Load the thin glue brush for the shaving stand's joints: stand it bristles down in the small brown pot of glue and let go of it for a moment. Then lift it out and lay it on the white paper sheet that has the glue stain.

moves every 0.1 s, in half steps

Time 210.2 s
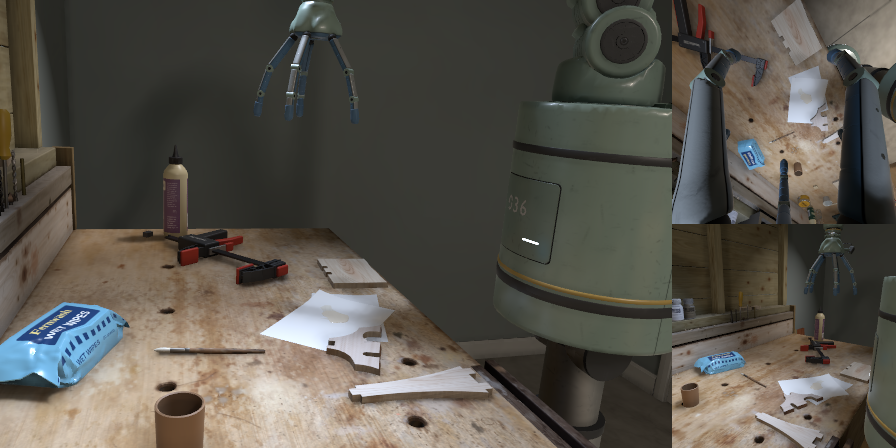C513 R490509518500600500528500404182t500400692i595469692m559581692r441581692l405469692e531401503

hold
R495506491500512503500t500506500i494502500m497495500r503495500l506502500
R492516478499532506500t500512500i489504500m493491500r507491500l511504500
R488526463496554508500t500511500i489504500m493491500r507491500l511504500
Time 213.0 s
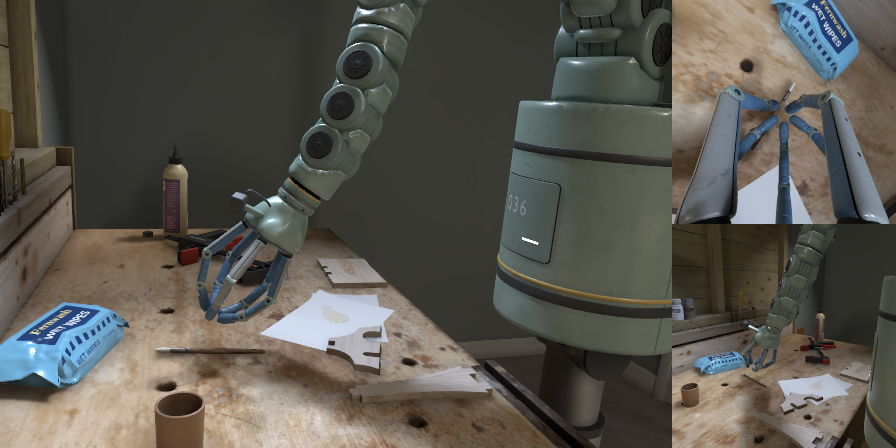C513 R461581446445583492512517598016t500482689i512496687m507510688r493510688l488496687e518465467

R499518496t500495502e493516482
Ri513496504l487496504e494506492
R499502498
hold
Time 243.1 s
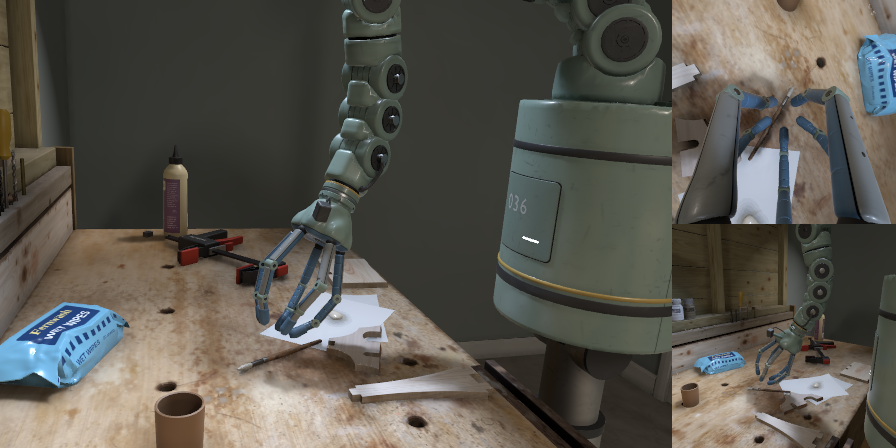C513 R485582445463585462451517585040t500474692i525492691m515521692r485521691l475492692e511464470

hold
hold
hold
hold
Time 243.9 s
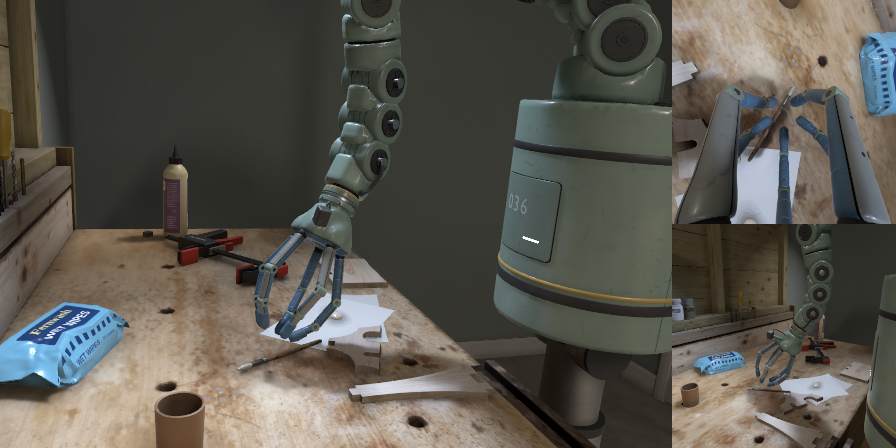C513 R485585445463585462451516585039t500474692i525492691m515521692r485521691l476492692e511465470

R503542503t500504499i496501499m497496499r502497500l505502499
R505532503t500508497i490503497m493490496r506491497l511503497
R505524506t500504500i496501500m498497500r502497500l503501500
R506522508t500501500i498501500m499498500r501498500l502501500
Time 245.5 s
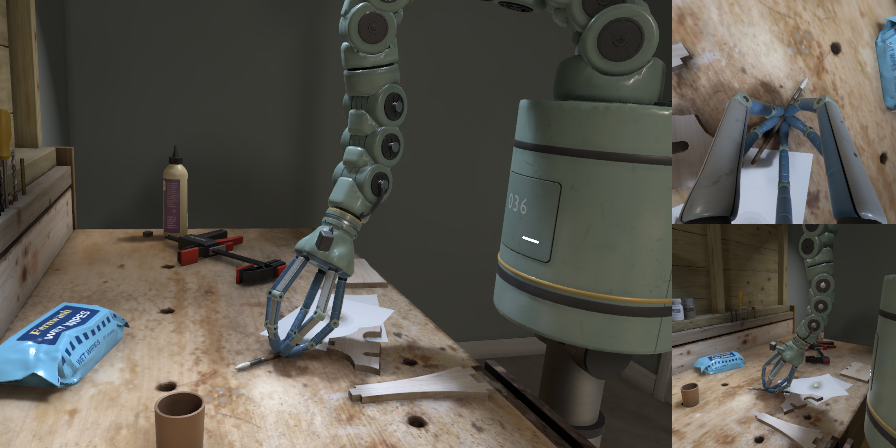C513 R487593447462585462451516586010t500489690i509497689m505507689r492511690l488496690e511474474

Rt500501500i498501500m499498500r504494499l507502499
Rt500507497i491503496m494492496r508489495l513504495
Rt500508497i489503496m494491496r509488495l514505495
Rl514505494
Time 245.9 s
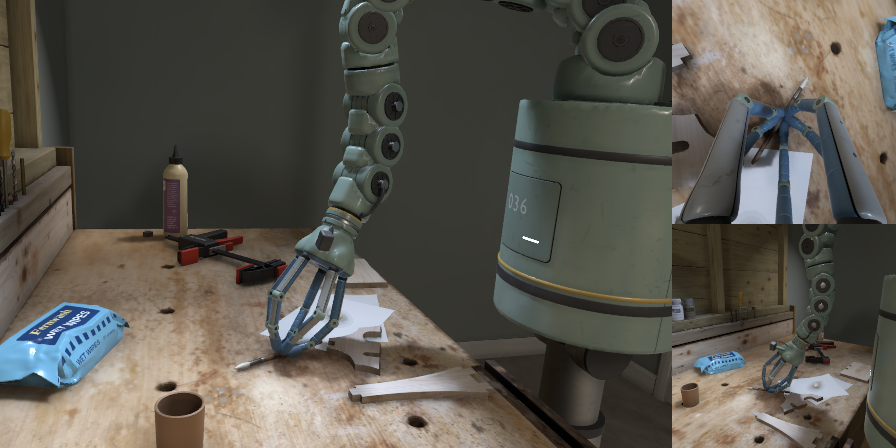C513 R487593447462585462451516586005t500493689i508498689m503504688r492510690l489497690e511474474

R499502498t500498501i500500501m501501501r503496499l504501499
Rm501501501
hold
Rt500502499i496501498m498497498r505493497l508503497
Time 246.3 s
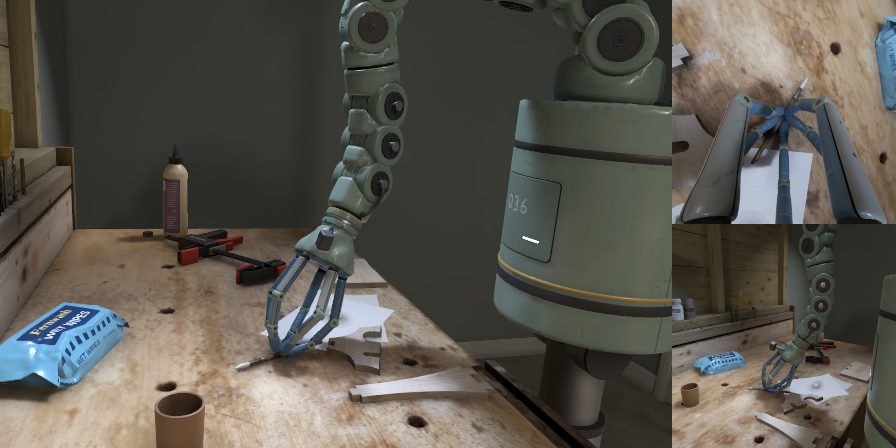C513 R487593447462585462451516586008t500490690i509497690m505506690r492511691l488496691e511474474

Rt500507498i490503496m494492496r509488495l514505495
Rt500507497i489504495r509487494l515505494
Rt500503500i495502498m497496499r506492497l509503497
Rt500498501i499500500m500501501r503495499l505502499
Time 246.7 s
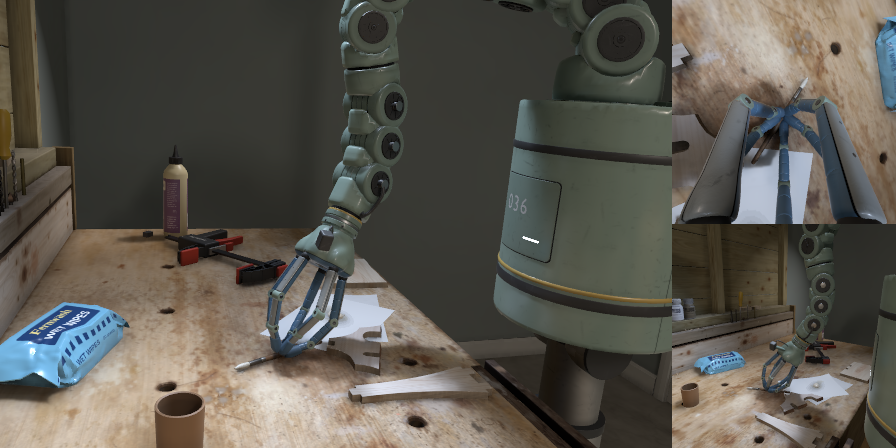C513 R487593447462585462451516586005t500493690i508497690m503504689r492511691l489497690e511474474

hold
Rt500501500i498501499m499499500r504494498l506502499
Rt500503499i495502498m497496499r506492497l509503497
Rt500508497i489504495m494492496r509487494l515505494
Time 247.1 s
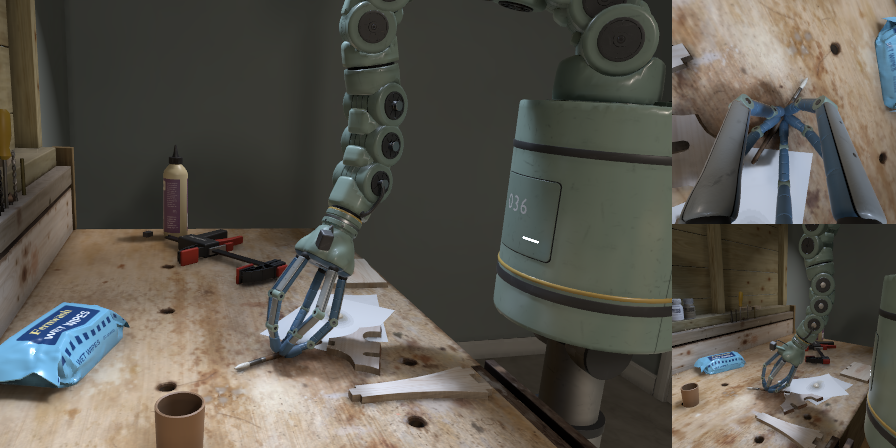C513 R487593447462585462451516586006t500492690i509497690m503505690r492511691l489496691e511474474

Rt500508497i488504495m493491495r510486494l516505494
Rt500501500i497501499m500499500r505494498l507502498
hold
Ri498501499
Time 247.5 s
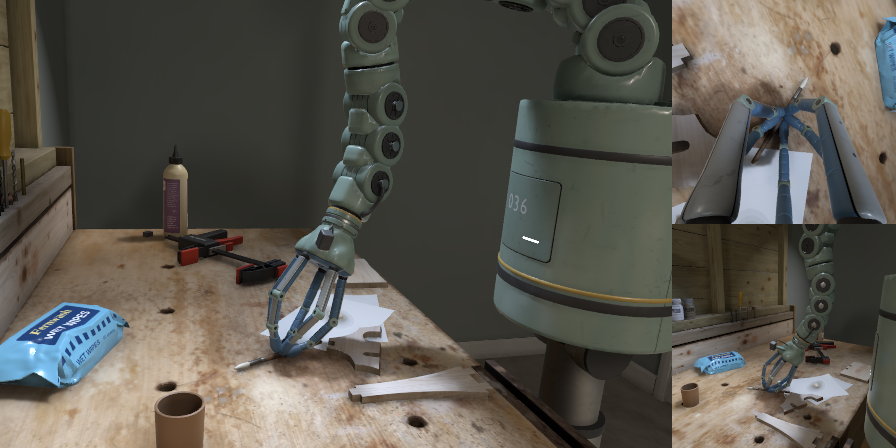C513 R487593447462585462451516586005t500492690i509497691m503504690r492511692l489497691e511474474

Ri496501499m499498499
hold
R499496498i496501498
R499488498r505493497
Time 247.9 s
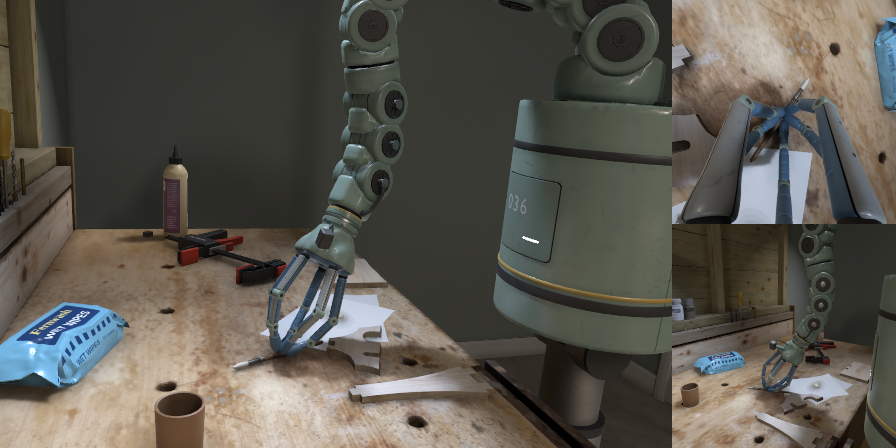C513 R487592447462585462451516586005t500492690i509497691m503504690r492511692l489496692e511473474

R499478498
R500470500
R500466500r505493497
R500466500
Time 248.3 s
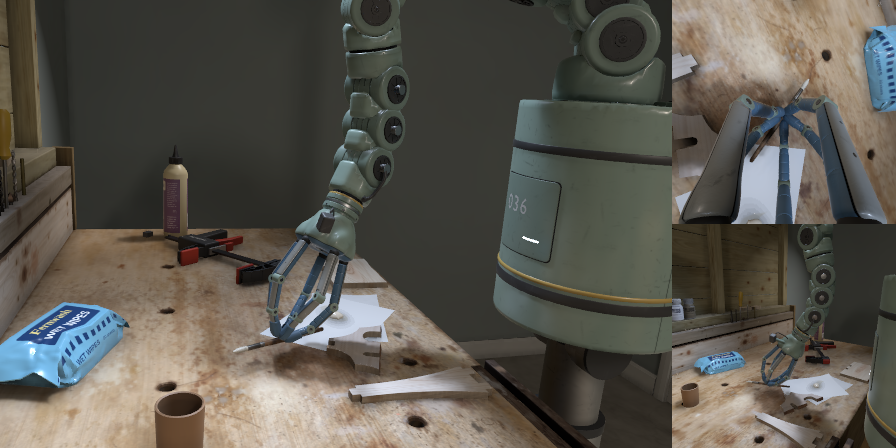C513 R487586447462585463451516586005t500492690i509497690m503504690r492511692l489496692e511468472

R500480500
R499494498
hold
hold
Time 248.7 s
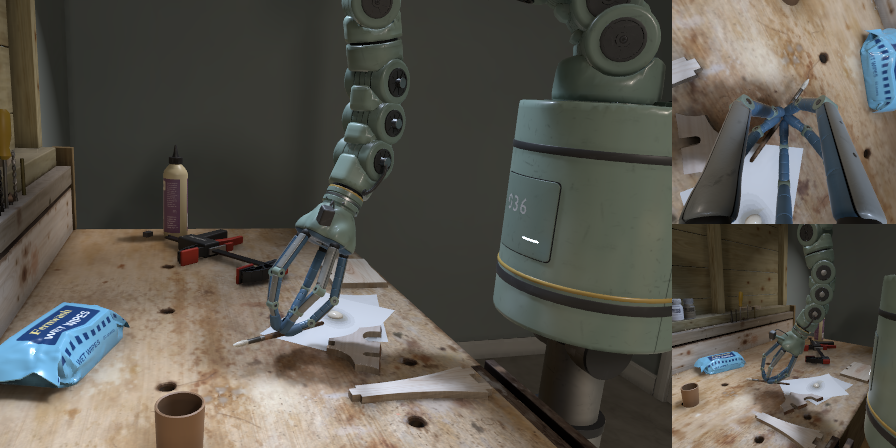C513 R487584446462585462451517586005t500492690i509497690m503504690r492511692l489496692e512465471

hold
R502482512500496500500
R504464527503492500500
R508460551503484500500
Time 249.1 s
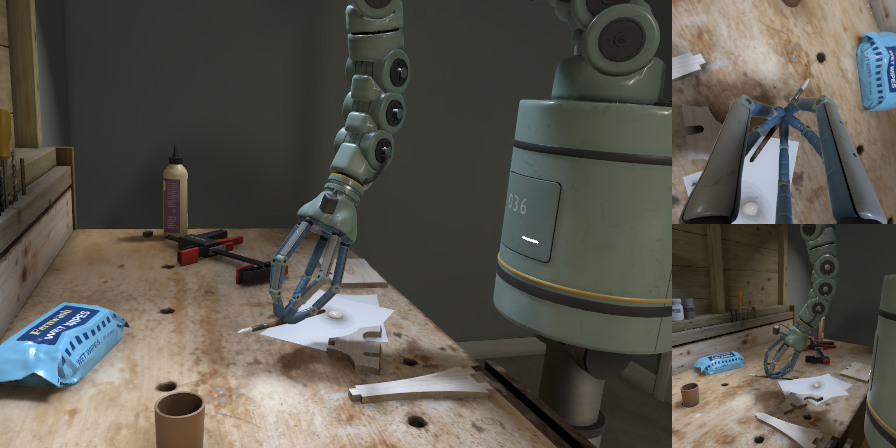C513 R487579450464585462448515584005t500492690i509497690m503504690r492511692l489496692e512461474

R510470572503478500500
R512482591504472499500
R517490600506468501500
R520502600504468502500
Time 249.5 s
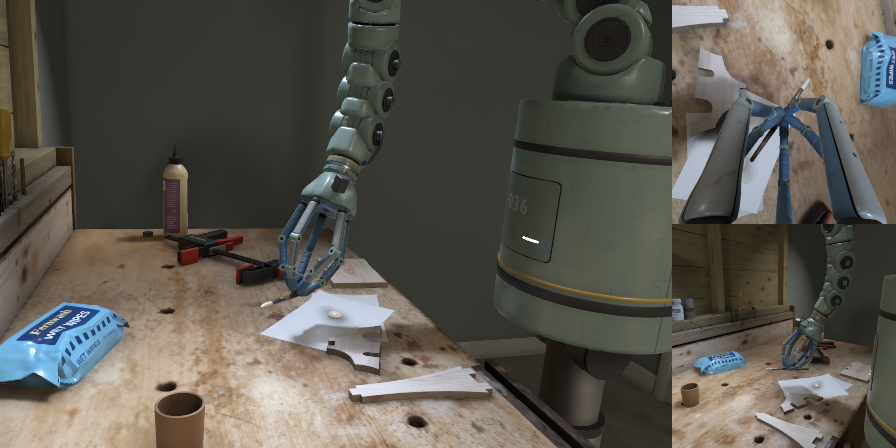C513 R490576467471586458433513573005t500492690i509497690m503504690r492510692l489496692e515456494

R516512595503470503500
R516524585501474502500
R515534568501480502500
R507540546503486503500
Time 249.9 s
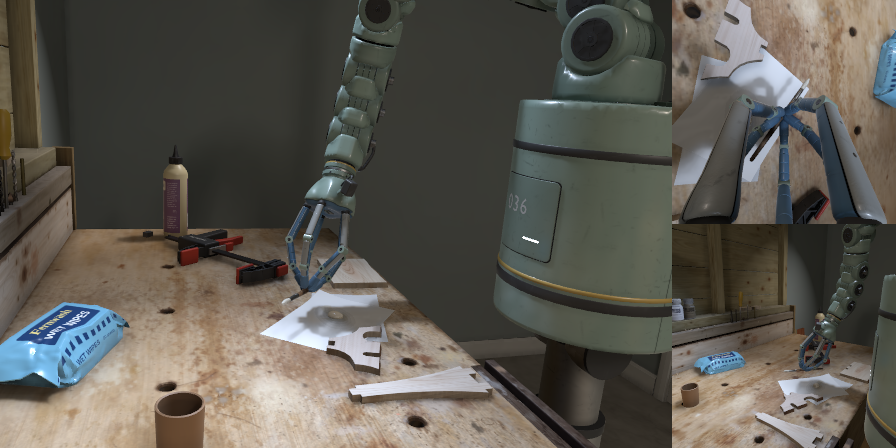C513 R494580484479586454420512559005t500492690i509497690m503504690r492511692l489496692e519461515

R505540525501492502500
R502526512
R501510504501500502500
hold
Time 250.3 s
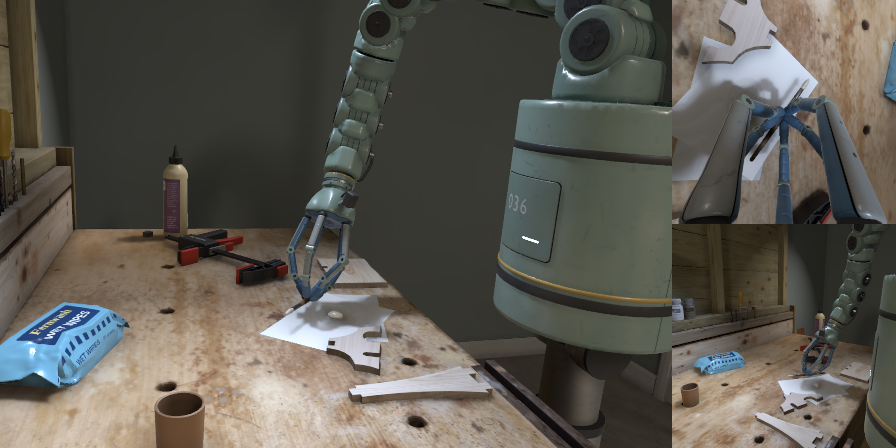C513 R494586488480586454418511556005t500492690i509497690m503504690r492511692l489496692e521467520

hold
hold
R502510499
R502520499502500499500
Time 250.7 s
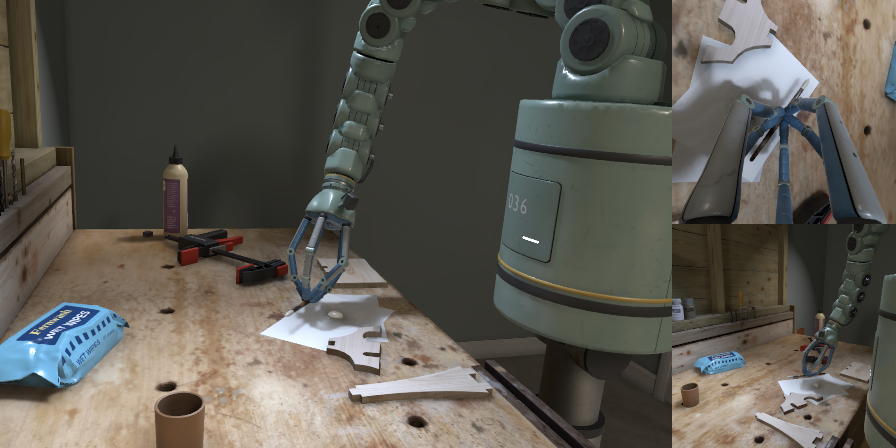C513 R495587488480586454418511556005t500492690i509497690m503504690r492511692l489496692e521467520

R499524498
R497520500
R498516501501500502500
R498512501
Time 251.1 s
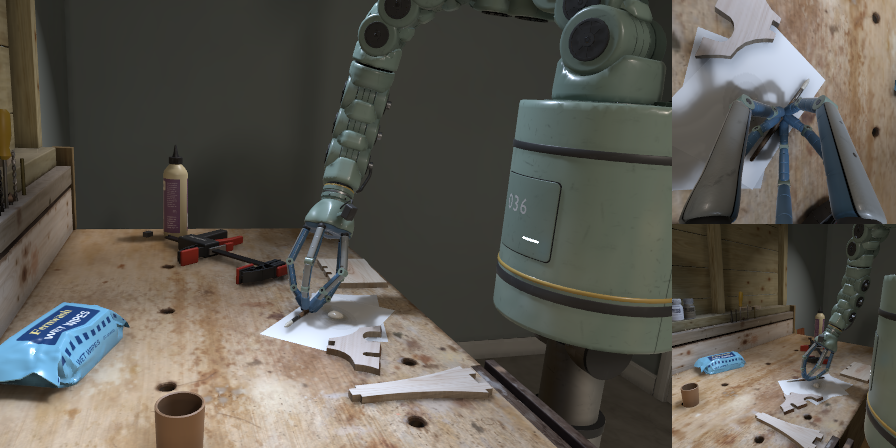C513 R494592488480587454418511556005t500492690i509497690m503504690r492511692l489496692e521472521

R500506500t500499500i498501499m501501500r503495498l505502498
Rt500495501i503499501m504506501r500500499l500500499
Rt500492501i506498501m506508502r498502500l496499500
Rt500493501i506498501l496499500
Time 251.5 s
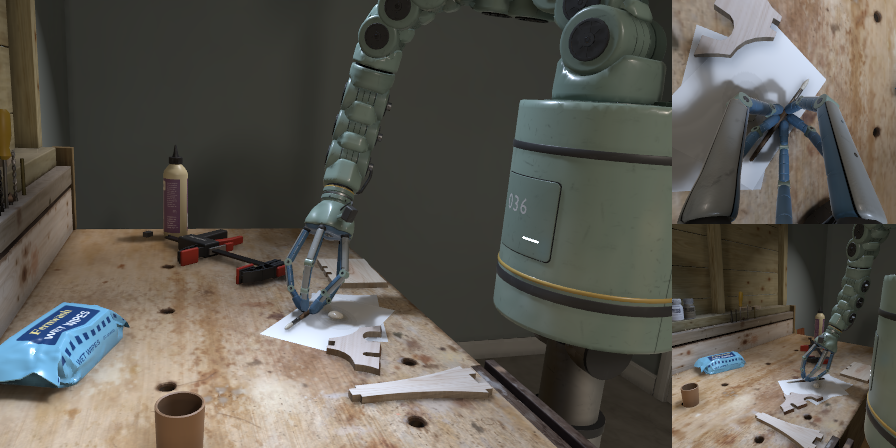C513 R494592488480587455418510556012t500488691i512496691m506509691r492511691l488496691e521472521

R500502500m503504501r498502500l496499500
Ri501500500
hold
hold
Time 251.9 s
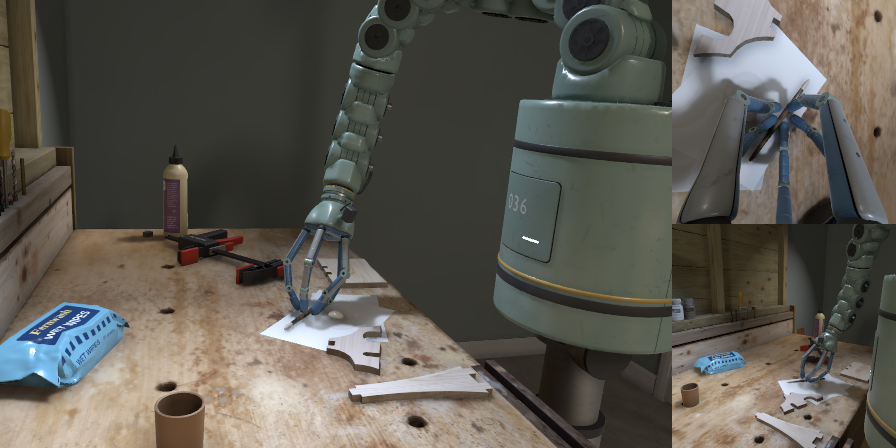C513 R494592488480587455418510556020t500484692i516495691m509513692r490513691l484495691e521473521

hold
hold
R500494500t500497500i502499500m502503500r499502500l498499500
R501486502
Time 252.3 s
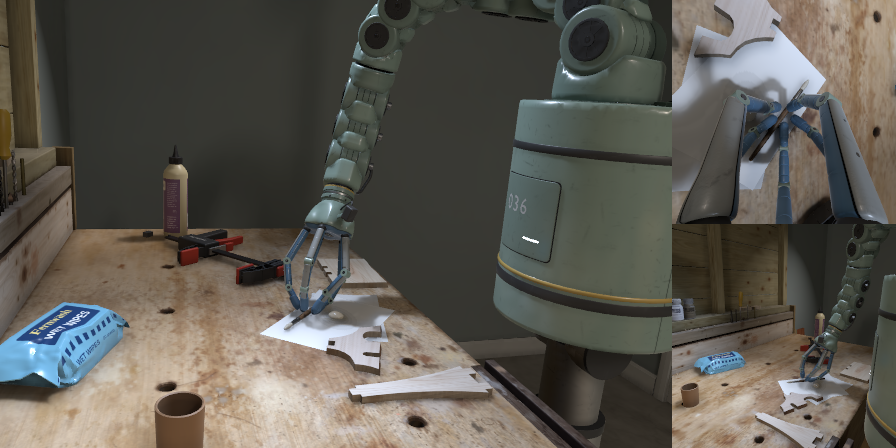C513 R494591488480587455418510556023t500482692i516495691m510514692r490514691l483495691e521472521

R503476503t500492500i507498500m505507500r496506500l493498500
R502464506t500498500i502499500m501502500r499502500l498499500
R502446509t500494500i506498500m504505500r496505500l494498500
R505432509t500498500i503499500m501502500r499502500l498499500
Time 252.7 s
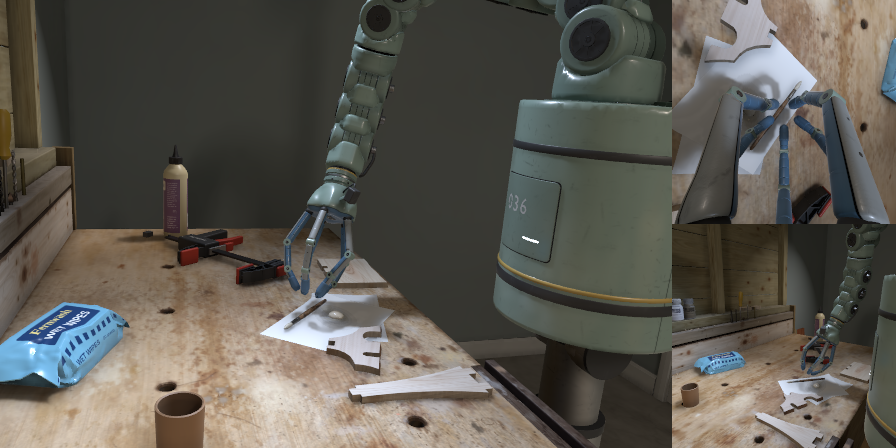C513 R495582489479587455418510557034t500476692i522493691m514519692r486519691l478493691e521464519

R507420512t500492500i508497500m505506500r495506500l492498500e508422481
R507416512t500489500i511496500m507509500r493509500l489496500e511422475
R506422511t500490500i510497500r493509500
R508440509t500494500m504506500
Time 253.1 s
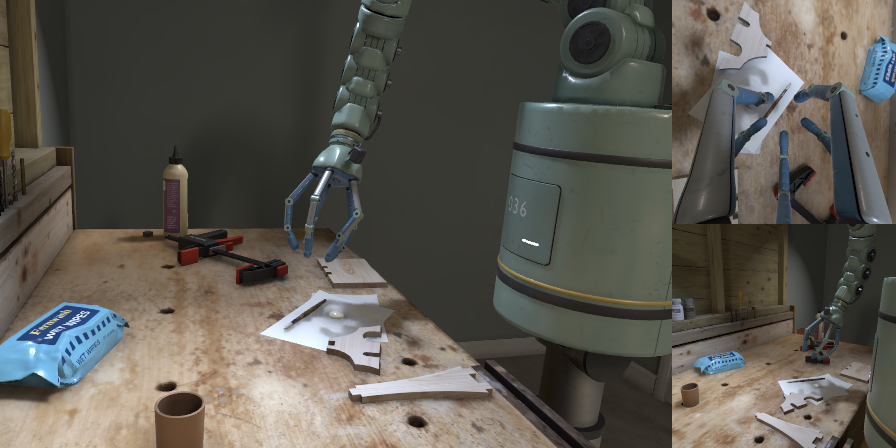C513 R496565492479587456418509557057t500465692i533489692m520528692r480528691l467489692e523448515

R504466505
hold
hold
hold
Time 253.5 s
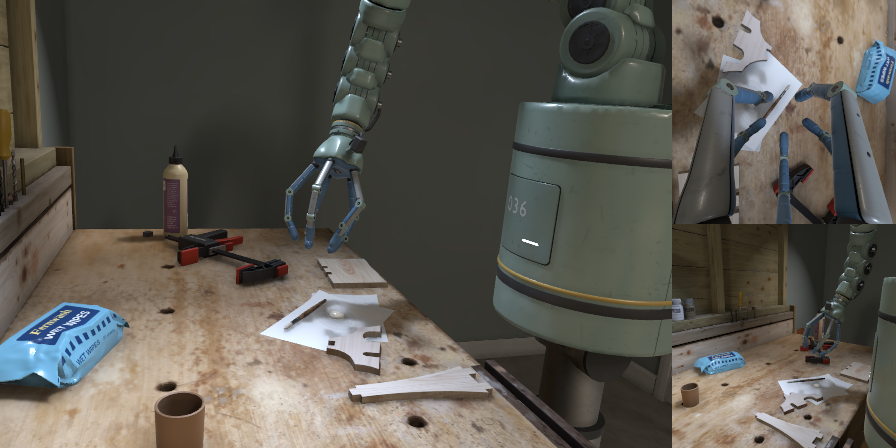C513 R496563492480587455418510556060t500464692i534489692m521529692r479529691l466489692e524445515

hold
hold
hold
hold
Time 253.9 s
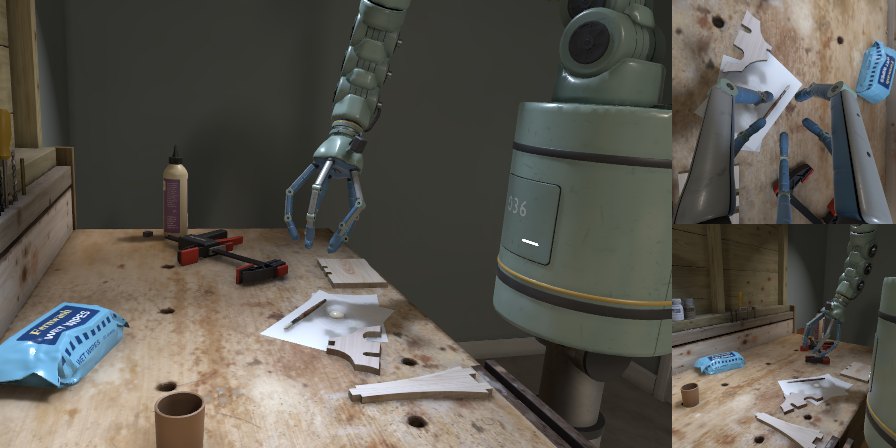C513 R496563492480587455418510556060t500464692i534489692m521529692r479529691l466489692e524445515

hold
hold
hold
hold
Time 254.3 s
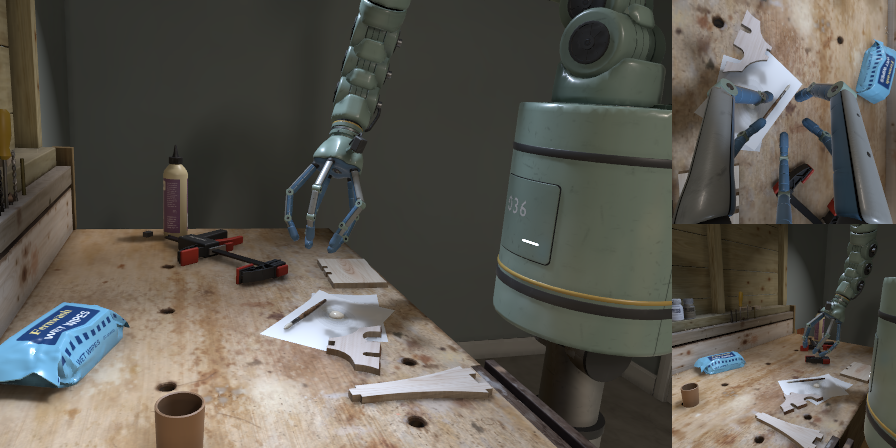C513 R496563492480587455418510556060t500464692i534489692m521529692r479529691l466489692e524445515

hold
hold
hold
hold
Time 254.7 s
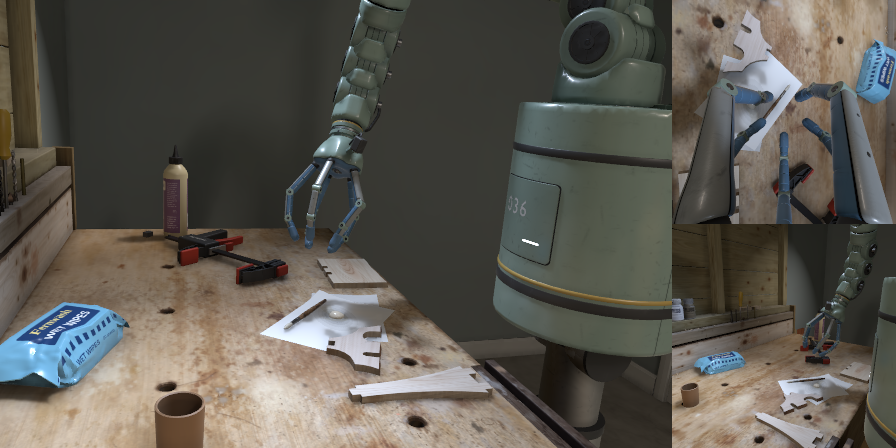C513 R496563492480587455418510556060t500464692i534489692m521529692r479529691l466489692e524445515

done
